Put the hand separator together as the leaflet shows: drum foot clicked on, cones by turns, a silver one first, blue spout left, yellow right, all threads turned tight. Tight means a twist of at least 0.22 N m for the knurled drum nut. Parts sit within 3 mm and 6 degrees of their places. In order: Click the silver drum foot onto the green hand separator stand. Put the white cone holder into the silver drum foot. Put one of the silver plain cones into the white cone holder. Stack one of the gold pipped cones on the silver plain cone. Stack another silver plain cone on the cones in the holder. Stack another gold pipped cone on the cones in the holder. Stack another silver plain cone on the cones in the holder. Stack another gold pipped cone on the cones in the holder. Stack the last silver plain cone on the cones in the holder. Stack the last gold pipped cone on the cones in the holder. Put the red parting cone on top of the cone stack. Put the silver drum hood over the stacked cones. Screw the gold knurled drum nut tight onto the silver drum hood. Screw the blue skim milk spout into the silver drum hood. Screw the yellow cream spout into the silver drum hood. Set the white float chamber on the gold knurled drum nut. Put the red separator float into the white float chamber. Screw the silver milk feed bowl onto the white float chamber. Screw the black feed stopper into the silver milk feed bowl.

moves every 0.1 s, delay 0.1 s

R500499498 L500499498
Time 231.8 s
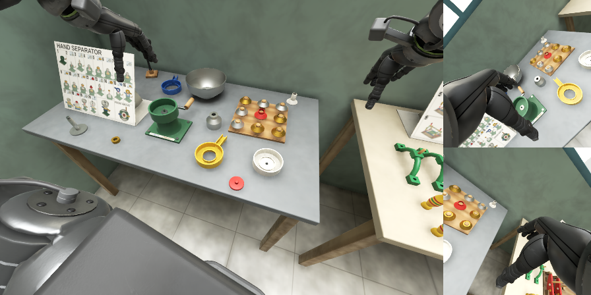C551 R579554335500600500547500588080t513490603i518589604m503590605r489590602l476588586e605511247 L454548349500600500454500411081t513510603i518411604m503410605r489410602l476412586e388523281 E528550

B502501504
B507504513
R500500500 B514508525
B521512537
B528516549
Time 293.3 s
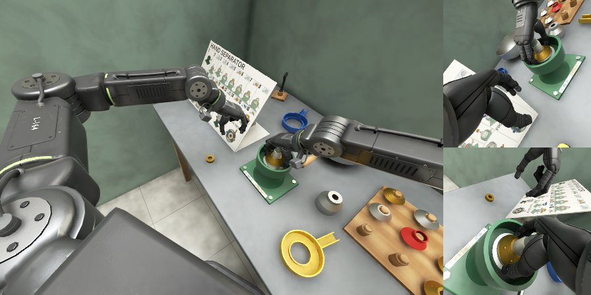C551 R544615336502600501444501583055t512506604i520574605m505574605r492535550l482534545e606550264 L509604355500600500402500479046t512490605i520432605m505431605r492466555l482467550e416555326 E528550

R500498498t500498500i500502500m500502500
R501488498t499498500i500502499m500503500e500491499
R501475498t500497500i500503500m500503500e501485498
R500458499t500494500i500505500m500505500r500500502l500500501e501476496
R500446499m500503500l500500502e501473495
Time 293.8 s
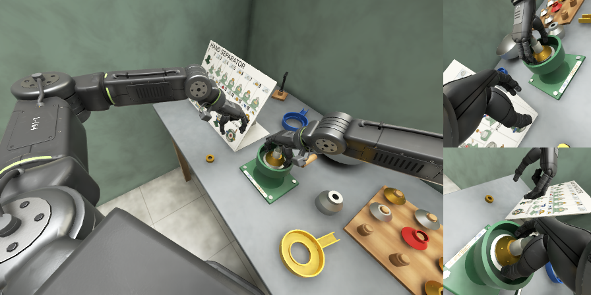C551 R544611336503600501443501582061t512503604i520576605m505577605r492535550l482534545e606547264 L509604355500600500402500479046t512490605i520432605m505431605r492466555l482467550e416555326 E528550

R504445497500502500500m500502500l500500502e503473491
R511450494500504500500r500500502e506476487
R527466487500508501500l500500501e515483476
R542481480500510501500r500500502l500500501
R553497475500512501500l500500501
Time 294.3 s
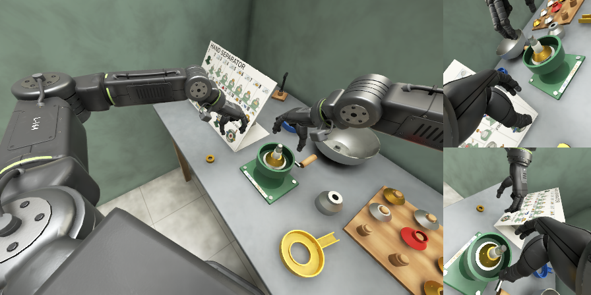C551 R548590334502600501447501585069t512498604i520580605m505580605r492535553l482534547e609536258 L509604355500600500402500479046t512490605i520432605m505431605r492466555l482467550e417555326 E528550

R557507473499513500500l500500501
R558515473499513500500r500499501
R557520473499513500500e521512456
R556523473499513500500r500499501l501499501e518513456
R556525473500513500500e514513458
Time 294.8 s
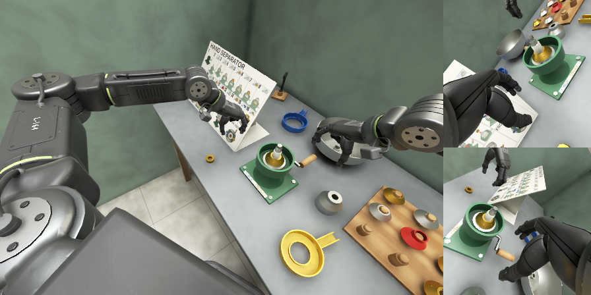C551 R572592323501600500465500594069t512498604i520580605m505580605r492534554l481534549e620539239 L509604355500600500402500479046t512490605i520432605m505431605r492466555l482467550e416555327 E528550

R555527474500513500500
R554528475500513500500
R553529475499513500500
R552531475499513500500
R551533476500513500500
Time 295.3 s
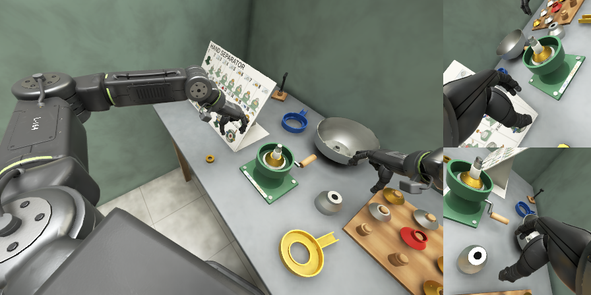C551 R597605312500600500484500599069t512498604i520580605m505580605r492534555l482533550e626546220 L509604355500600500402500479046t512490605i520432605m505431605r492466555l482467550e416555327 E528550

R549535477500513500500
R546537478500513500500
R541539480500513500500e500510488
R528536486500510499500
R515529492500506499500
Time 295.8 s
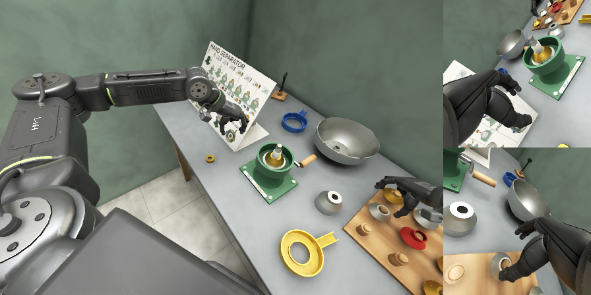C551 R619621302499600500505500600069t512498604i520580605m505580605r492534555l482533550e626553209 L509604355500600500402500479046t512490605i520432605m505431605r492466555l482467550e416555327 E528550

R505517497
hold
hold
hold
hold
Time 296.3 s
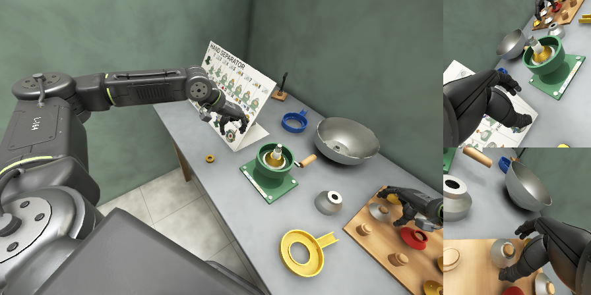C551 R623629300500600500510500600069t512498604i520580605m505580605r492534555l482533550e626554209 L509604355500600500402500479046t512490605i520432605m505431605r492466555l482467550e416555327 E528550

hold
R499499500
R498499500
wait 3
R499508501
R499515501
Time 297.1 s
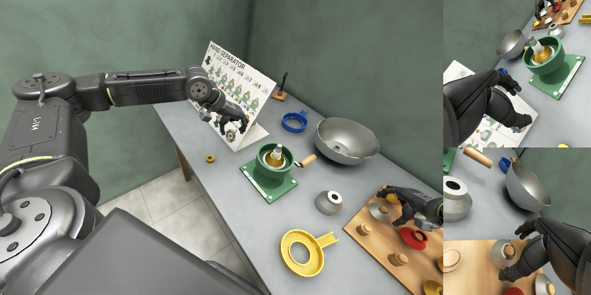C551 R623629301500600500510500600069t512498604i520580605m505580605r492534555l482533550e626554209 L509604355500600500402500479046t512490605i520432605m505431605r492466555l482467550e416555327 E528550

R498520501
R499518500
R499512499
hold
hold
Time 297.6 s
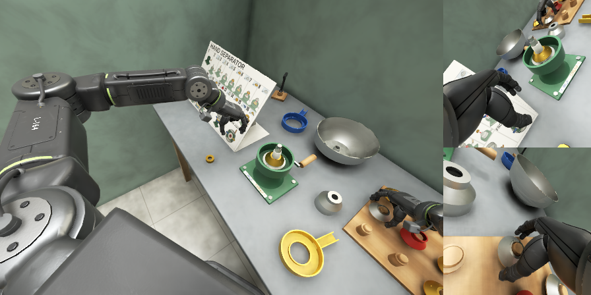C551 R622636301500600500510500600069t512498604i520580605m505580605r492534555l482533550e626557212 L509604355500600500402500479046t512490605i520432605m505431605r492466555l482467550e416555327 E528550

hold
R500500500t500504500i500496500m500497500
R500500500500499500500t500506500i500494500m500495500
Ri500494500
Rt500506500i500494500m500495500
Rt500505500i500495500m500495500
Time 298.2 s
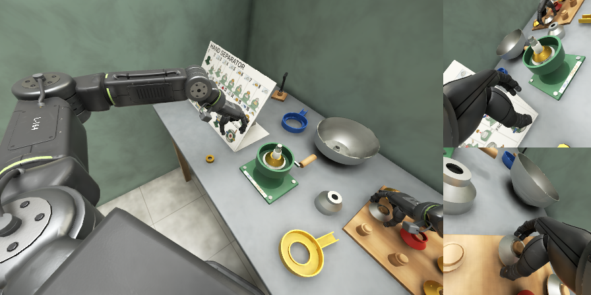C551 R623637301500600500509500600060t512503604i520575605m505576605r492534555l482533550e626557212 L509604355500600500402500479046t512490605i520432605m505431605r492466555l482467550e416555327 E528550

Rt500505500i499497500m500498499
Rt501507500i499497500m500498499r500500498l500500498
R499498499
R499488499t501507500i500495500m500497500r500500497
R499476500t500507500l500500498
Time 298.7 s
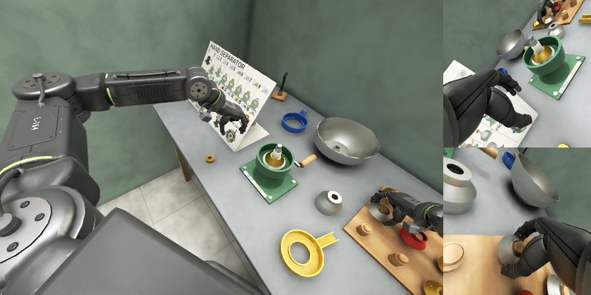C551 R622636301500600500509500600055t513505604i520573605m505573605r492534553l482533548e626557212 L509604355500600500402500479046t512490605i520432605m505431605r492466555l482467550e416555327 E528550

R495462501r500500498
R488452504e501484493
R476450510e499482501
R465454515r500501498l500501499
R456461519
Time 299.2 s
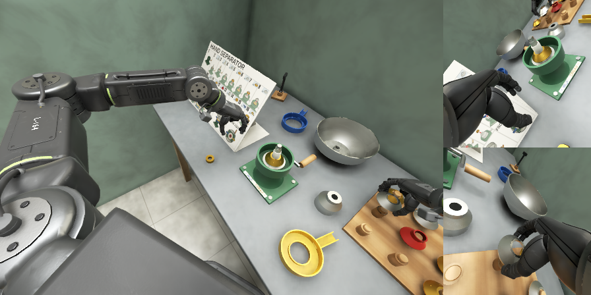C551 R617618304500600500509500600055t512505604i520573605m505573605r492534551l482533546e626552209 L509604355500600500402500479046t512490605i520432605m505431605r492466555l482467550e416555327 E528550

R451466521
R448470522
R446474522e495486540
R445476523
R445478524
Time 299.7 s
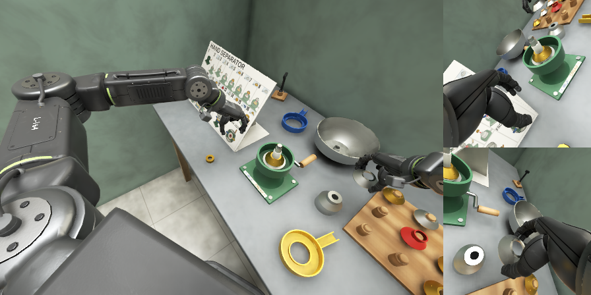C551 R595604313500600499509500600055t512505604i520573605m505573605r492535550l482534545e625546221 L509604355500600500402500479046t512490605i520432605m505431605r492466555l482467550e416555327 E528550

R444480524500501501500
R444482523e482488550
R444483523e478487550
R443484524e474487550
R443487524e470490550
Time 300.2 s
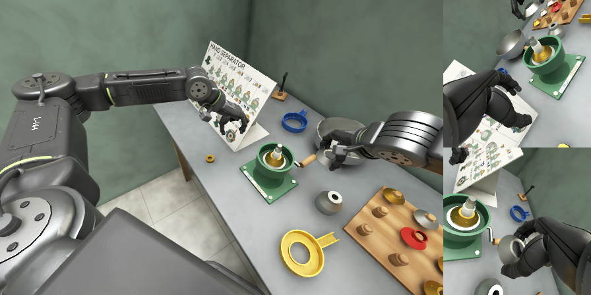C551 R570596324500600499510501599055t512505604i520573605m505573605r492535550l482534545e619540243 L509604355500600500402500479046t512490605i520432605m505431605r492466555l482467550e416555327 E528550

R443489524e466493549
R447492522501500500500e465494544
R453498519
R468508513
R483519506
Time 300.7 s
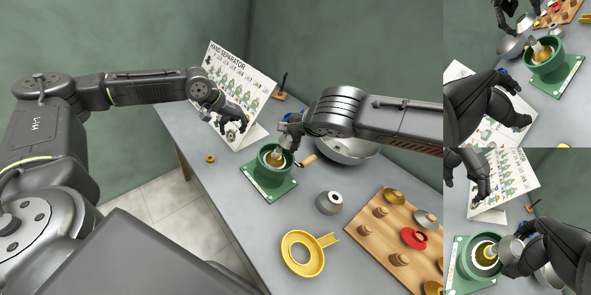C551 R546593335500600499510501599055t512505604i520573605m505573605r492535550l482534545e604536264 L509604355500600500402500479046t512490605i520432605m505431605r492466555l482467550e416555326 E528550

R494525501
R499524499
R500516498
R500508498
hold
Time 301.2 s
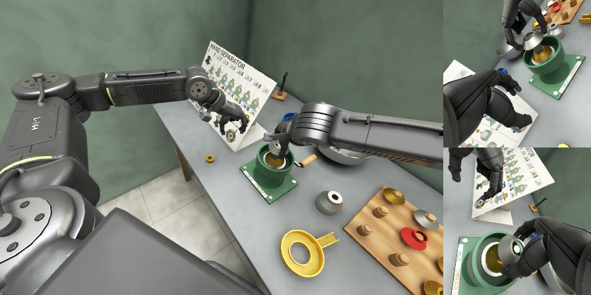C551 R543602336500600500510500599055t512505604i520573605m505573605r492535550l482534545e601542268 L509604355500600500402500479046t512490605i520432605m505431605r492466555l482467550e416555326 E528550

hold
R501499499
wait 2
R501499499
R502499498
hold
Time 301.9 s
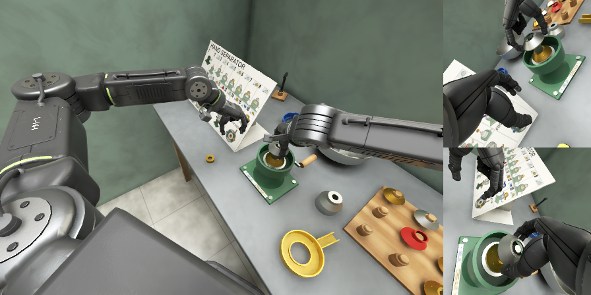C551 R543602336500600500510500599055t512505604i520573605m505573605r492535550l482534545e601542268 L509604355500600500402500479046t512490605i520432605m505431605r492466555l482467550e416555326 E528550

hold
hold
hold
R500508499500500501500
R500518498
R500525498499500501500e500513502
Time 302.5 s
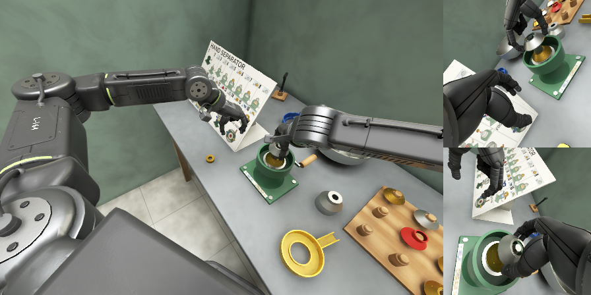C551 R544604336499600500510500599055t512505604i520573605m505573605r492535550l482534545e602543268 L509604355500600500402500479046t512490605i520432605m505431605r492466555l482467550e416555327 E528550

R500525498e497513504
R500521499500500501500e499511502
R500516499
R501509499
hold
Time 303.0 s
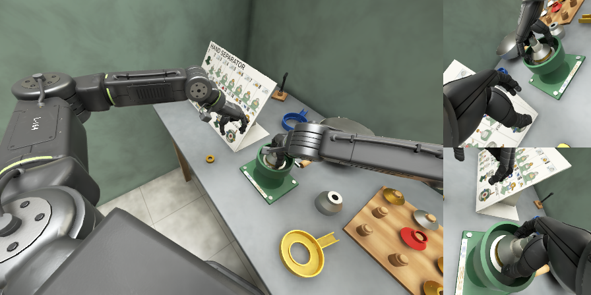C551 R544614336498600499510501599055t512505604i520573605m505573605r492535550l482534545e601549269 L509604355500600500402500479046t512490605i520432605m505431605r492466555l482467550e416555326 E528550

hold
hold
Rt501505500i499497500m500498500
R500499498500499500500t500502500i500499500m500499500
Rt500499500i500501500m500501500
R500498499t500499500i500501500
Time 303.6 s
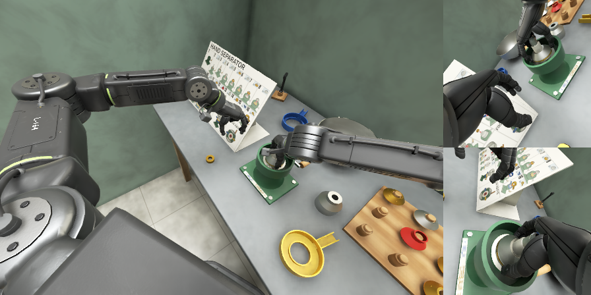C551 R544614336498600499510501600055t512505604i520573605m505573605r492535550l482534545e601549269 L509604355500600500402500479046t512490605i520432605m505431605r492466555l482467550e416555326 E528550

R500488499t500498500i500502500m500502500
R500476499t500497500i500503500m500503500
R501460498t500494500i500506500m500506500r500500501l500500501
R501451498r500500502l500499502e502471494
R505455497t500497500
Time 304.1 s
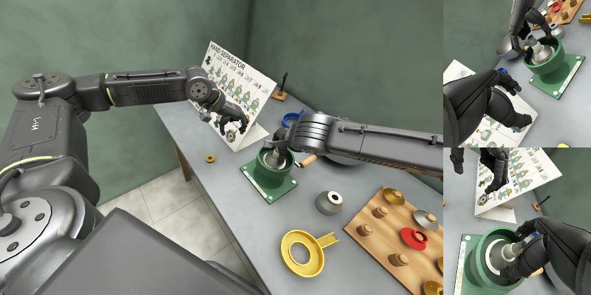C551 R544605336498600499509501600065t512500604i520578605m505578605r492535550l482534546e602546268 L509604355500600500402500479046t512490605i520432605m505431605r492466555l482467550e416555326 E528550

R510466496l501499502
R526483493r500500502l501499502
R542495490l500500501
R554505486l500500502e530505464
R560510484500500499500r500500502e530506460
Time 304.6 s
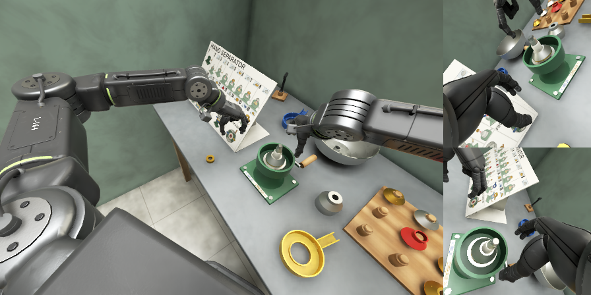C551 R554594333498600499509501600069t512498604i520580605m505580605r492535553l482533548e607538261 L510604355500600500402500479046t512490605i520432605m505431605r492466555l482467550e417555326 E528550

R562512484e527510460
R561514484e524511460
R561515485r500499501e521511460
R561516485500501500500e517512463
R561517484e514512465
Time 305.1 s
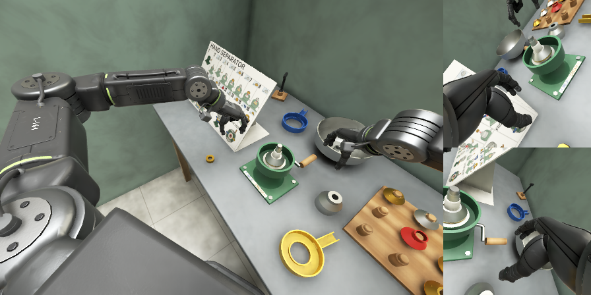C551 R581600327499600499509501600069t512498604i520580605m505580605r492534555l482533550e619542243 L509604355500600500402500479046t512490605i520432605m505431605r492466555l482467550e416555327 E528550

R561518484501501499500e512510465
R560518484e509508469
R559519485
R559520485
R559522485
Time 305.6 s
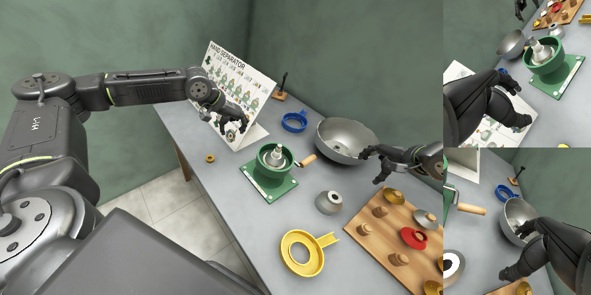C551 R609609321499600500510500600069t512498604i520580605m505580605r492534555l482533550e625547227 L509604355500600500402500479046t512490605i520432605m505431605r492466555l482467550e416555327 E528550

R559523485
R558525485
R554528486
R548530488
R533529492
